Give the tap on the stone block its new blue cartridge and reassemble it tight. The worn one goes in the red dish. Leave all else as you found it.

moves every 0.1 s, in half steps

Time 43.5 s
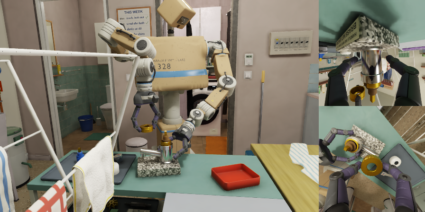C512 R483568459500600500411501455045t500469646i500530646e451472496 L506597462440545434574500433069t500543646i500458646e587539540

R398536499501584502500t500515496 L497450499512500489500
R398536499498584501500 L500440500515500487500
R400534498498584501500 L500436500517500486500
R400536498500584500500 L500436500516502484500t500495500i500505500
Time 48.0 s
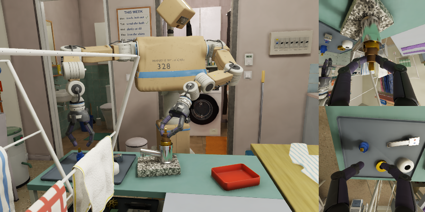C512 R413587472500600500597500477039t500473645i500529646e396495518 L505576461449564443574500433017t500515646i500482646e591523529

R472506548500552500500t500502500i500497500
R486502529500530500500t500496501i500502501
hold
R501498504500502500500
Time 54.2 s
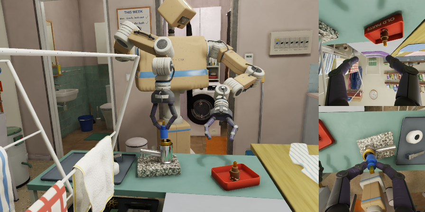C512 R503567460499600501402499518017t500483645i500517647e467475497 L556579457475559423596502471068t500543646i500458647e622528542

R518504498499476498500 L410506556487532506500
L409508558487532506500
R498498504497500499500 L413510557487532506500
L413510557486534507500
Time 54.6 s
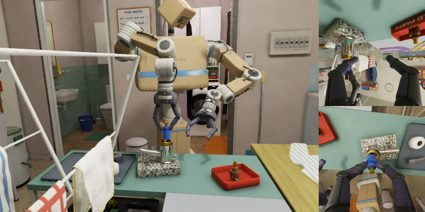C512 R505568460499600500401499511017t500483645i500517647e470476498 L536581469455550427586502448070t500543646i500457647e620531543

L412514553487532506500
L414518541487528506500
L428530515491520504500
L446540491497512502500
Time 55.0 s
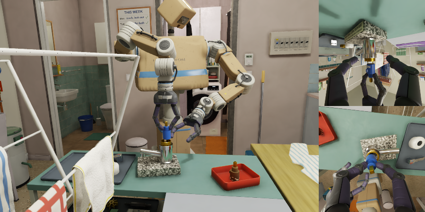C512 R505568460499600500401499511017t500483645i500517647e470476498 L519587474440543432575500434070t500543646i500457646e612537544

L466536482
L480526485
L490512492
hold
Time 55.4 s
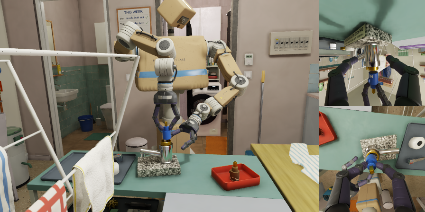C512 R505568460499600500401499511017t500483645i500517647e470476498 L515592471439543433574501433070t500543646i500457647e604539543

hold
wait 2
R496498505t500511496i500479490 L500498500
R495498506
hold
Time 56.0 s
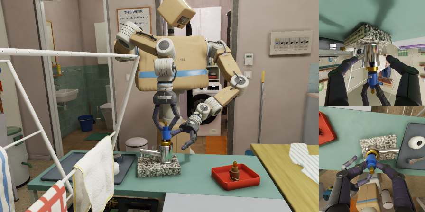C512 R504568460499600500401499511017t500483646i500517647e469476498 L515592471439543433574501433070t500543646i500457647e604539543

hold
hold
R498498501501504502500
R498498501501510504500
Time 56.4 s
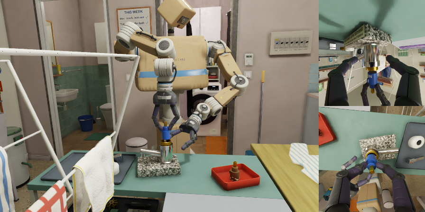C512 R504568460499600500401499513017t500483646i500517647e470476498 L515592471439543433574500433070t500543646i500457647e604539543

R499498503501512504500
R498498504498510504500
R497502502
R497506502500502500500
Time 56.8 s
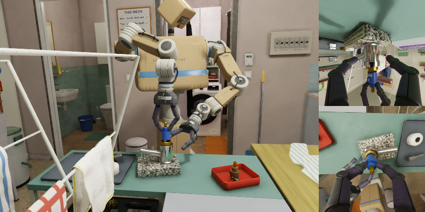C512 R504569459496600500402496519017t500483646i500517647e472477498 L515592471439543433574501433070t500543646i500457647e604539543

R498510504
R499510503
R499508503
R499508506
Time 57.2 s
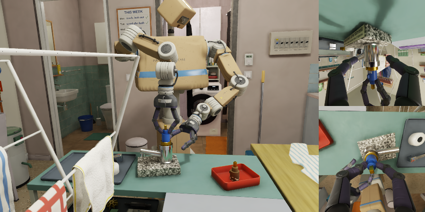C512 R504572459497600500402497519017t500483646i500517647e472479498 L515592471439543433574501433070t500543646i500457646e604539543

hold
hold
hold
R498506504
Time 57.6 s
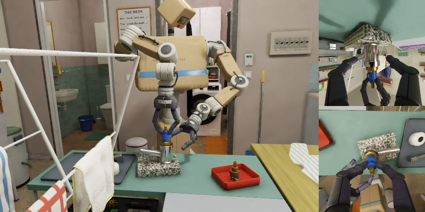C512 R504572460497600500402497519017t500483646i500517647e472479498 L515592471439543433574501433070t500543646i500457646e604539543

R498514504
R499520503e509532499
R499522503e509534499
R498520504
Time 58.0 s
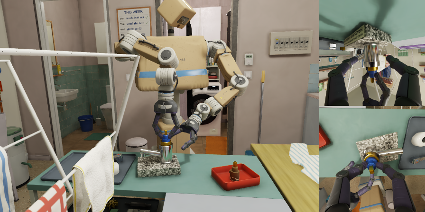C512 R504577459497600501402497519017t500483646i500517647e473484498 L515592471439543433574501433070t500543646i500457646e604539543

R498512504
R499506506
hold
hold
R498502504t500508497i500484493
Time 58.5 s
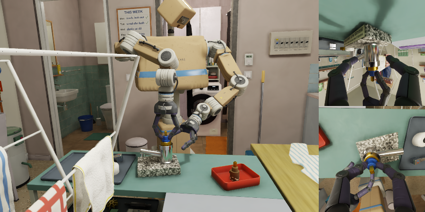C512 R504578459497600500402497519017t500483645i500517646e473485498 L515592471439543433574500433070t500543646i500457647e604539543

R498498504t500502499i500494498
Rt500499500i500501500
R498496504t500497500i500503500 L498496501
R496484505500506500500t500495500i500506500 L492500496
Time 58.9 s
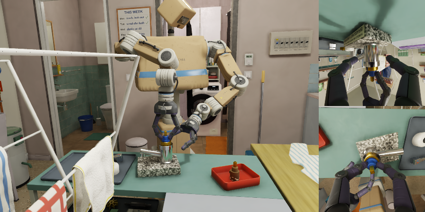C512 R504578459497600500402497520021t500481645i500519647e473485498 L515592471439543433574500433070t500543646i500457646e604539543

R496470505500514500500t500489500i500511500 L485506489t500495500i500505500
R499448506500524500500t500492501i500508500 L478512481
R495434503500532500500 L476514475t500495500i500505500
R471444503500538500500t500488500i500513500 L472514473t500495500i500505500
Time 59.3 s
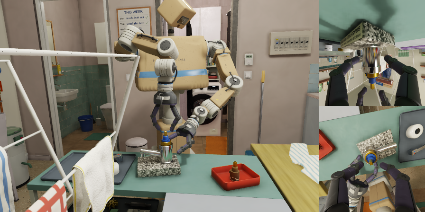C512 R503567459497600501408497538039t500472646i500528647e471479498 L510595466439543433574501433060t500538646i500462647e596540541

R443468502500542500500 L473514475t500495500i500505500
R420498499500544500500t500491500 L476514480499502498500t500495500i500505500
R405522499500542500500 L482510484t500495500i500505500
R401532500500540500500 L490502492500500500500t500495500i500505500
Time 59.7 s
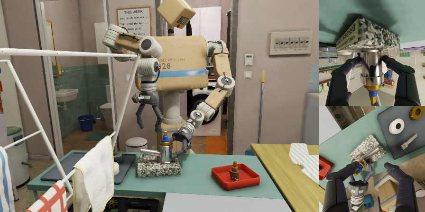C512 R485568459498600501424497565061t500461646i500539647e455478495 L505598461439543434573500432049t500532646i500467647e585540541

R401534500500540500500 Lt500495500i500501500
R402532499499540498500 Lt500493498i500509498
R402532499497540499500 Lt500481494i500528491
R402532499498540501500 Lt500470488i500543481
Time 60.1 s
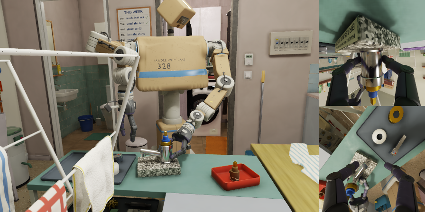C512 R464576457499600501448498585061t500461646i500539647e436483496 L505598461439543434574500432045t500530646i500469646e585540541

R402532499500542500500 L501498504t500468487i500546479
R405530499500540500500 L503502505t500467486i500546478
R402532499498540501500 L503504505
R402532499497540499500 L502506506t500468487
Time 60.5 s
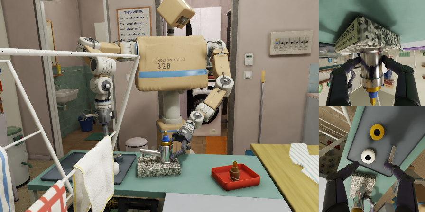C512 R442584456500600501476499597062t500461646i500539647e423489499 L505598461439543433574500433044t500529645i500469646e584540541

R407532498497540499500
R415542500498542501500
R431550499498542501500
R460546501498534501500
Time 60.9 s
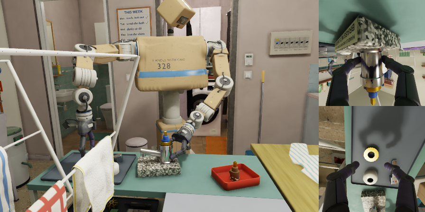C512 R425594456500600501507499600062t500461646i500539647e417496502 L505598461439542433574500433044t500529645i500469646e584540541

R487534502498522501500
R499516503500510500500
R502502503500504500500
hold
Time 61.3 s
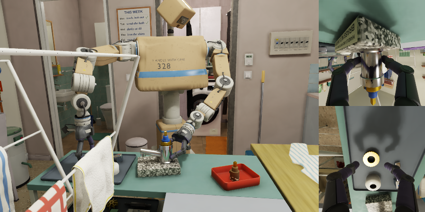C512 R424597456500600501514499599062t500461646i500539647e418499502 L505598461439542433574500433044t500529645i500469646e584540541

hold
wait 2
R504496502
R504494502
hold
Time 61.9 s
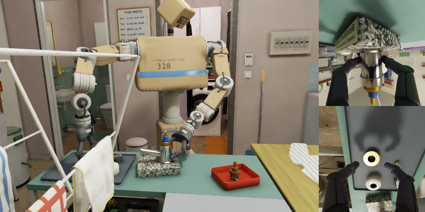C512 R425597455500600500514500599062t500461646i500539647e418499502 L505598461439542433574500433044t500529645i500469646e584540541

R502496503
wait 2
R501512504
R501528504
R501540504
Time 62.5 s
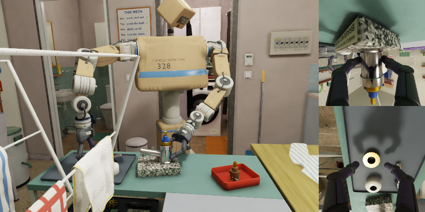C512 R425601456500600501514499599062t500461646i500539647e419502502 L505598461439542433574500433044t500529645i500469646e584540541

R501544504t500505500i500495500
R501534504
R502520503t500505500i500495500
R502508503t500505500i500495500
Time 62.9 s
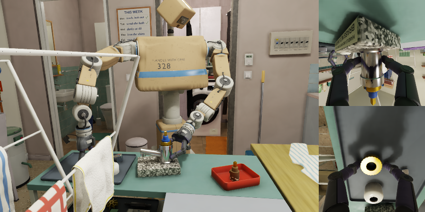C512 R425609456500600501514499599053t500465646i500535647e423507501 L505598461439542433574500433044t500529645i500469646e584540541

Rt500505500i500495500
Rt500505500
Rt500506500
R501496504i500495500
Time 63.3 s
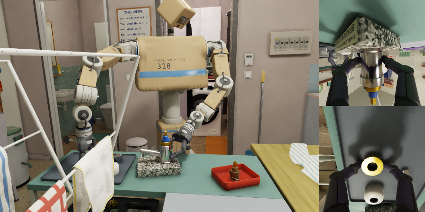C512 R425609455500600500514500599050t500468647i500534647e424508501 L505598461439542433574500433044t500529645i500469646e584540541

R501488504t500506500i500495500
R501474504500496500500t500505499i500493499
R502450503500478500500t500513496i500480495
R503428505500456500500t500520493i500468489
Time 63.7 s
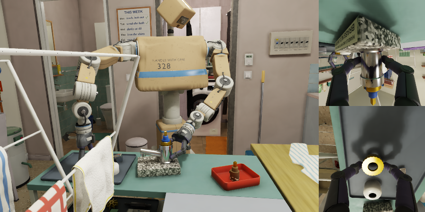C512 R424604455500600500507500600046t500471646i500533647e420503502 L505598461439542433574500433044t500529645i500469646e584540541

R511410505500434500500t500522492i500466488
R521402505500420500500t500523492i500465487
R546412507500412500500
R573428508502410499500
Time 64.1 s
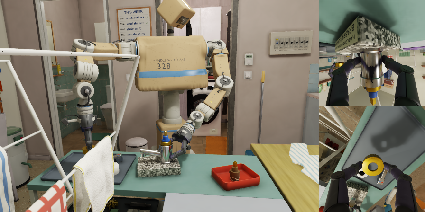C512 R430585456500600499452501588044t500472646i500533646e416489503 L505598461439542433574500433044t500529645i500469646e584540541

R592446507503416501500
R602456508501418502500
R603462509500420500500
R603462509500420500500 L502504506
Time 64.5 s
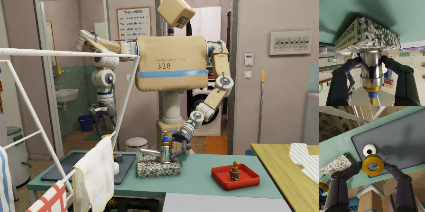C512 R450575457499600500410500543044t500472646i500532646e425481499 L505598461439542433574500433044t500529645i500469646e584540541

R603464509500420500500
R601464509502422499500
R602462508502422499500
R601464509500422500500
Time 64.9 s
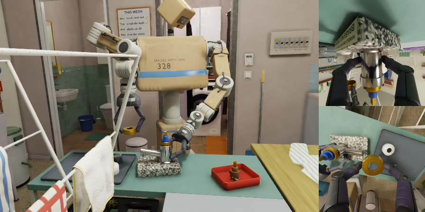C512 R472568458499600500401499485044t500472646i500532646e440475496 L505598461439542433574500433044t500529645i500469646e584540541

R603472509500418500500
R603478509500416500500
R599492510502416499500
R591504508501420497500
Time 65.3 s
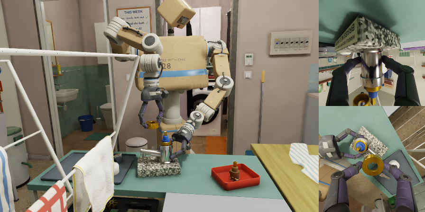C512 R494564460499600500429500430044t500472646i500532646e459471497 L505598461439542433574500433044t500529645i500469646e584540541

R565510506499438498500
R542508505499460498500
R521502505500480500500
R505498504500494500500
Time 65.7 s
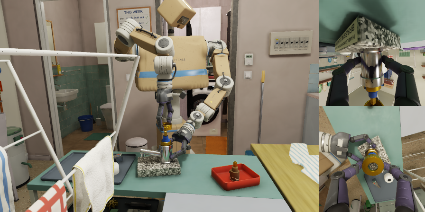C512 R505566460499600500456500410044t500472646i500532646e470473499 L505598461439542433574500433044t500529645i500469646e584540541

hold
hold
hold
hold
R498498504
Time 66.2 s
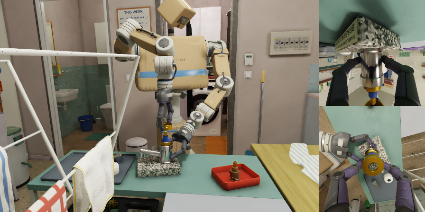C512 R505566460500600500456500410044t500472646i500532646e469473499 L505598461439542433574500433044t500529645i500469646e584540541

R495500503
hold
hold
hold
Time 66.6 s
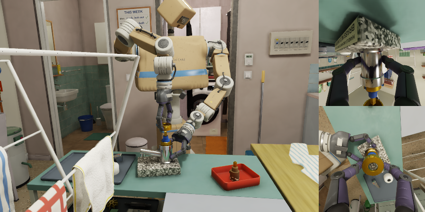C512 R504566460500600500456500410044t500472646i500532646e469473498 L505598461439542433574500433044t500529645i500469646e584540541

R501498504498500497500
R502500506
R501514504498500497500
R499530503
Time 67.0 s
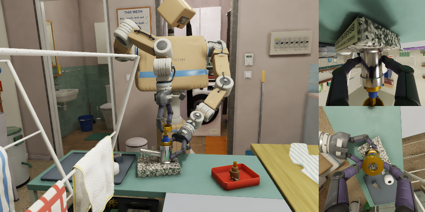C512 R505569460502600499456500410044t500472646i500532646e467473498 L505598461439542433574500433044t500529645i500469646e584540541

R499540503
R498544504
R499534503
R499522503
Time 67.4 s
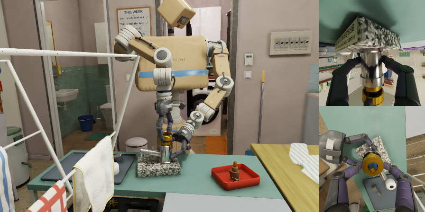C512 R504578460502600499456500410044t500472646i500532646e468479497 L505598461439542433574500433044t500529645i500469646e584540541

R499516503
R499512503
hold
R499500503
hold
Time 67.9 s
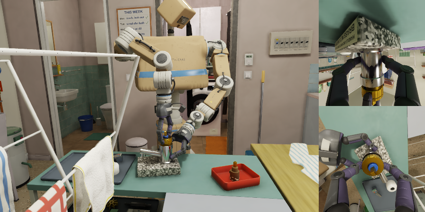C512 R504580461502600499456500410044t500472646i500532646e468482497 L505598461439542433574500433044t500529645i500469646e584540541

hold
R501498502500524500500
R501498502500550500500
R503498501500578500500
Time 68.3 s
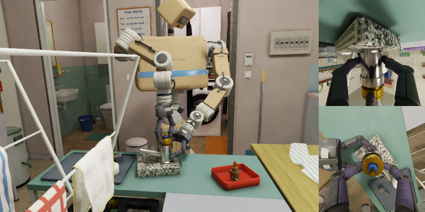C512 R504580461501600498435500424044t500472646i500532646e468483497 L505598461439542433574500432044t500529645i500469646e584540541

R503500501500600500500
R503500501500610500500
R503498501500614500500
R503498501500616500500
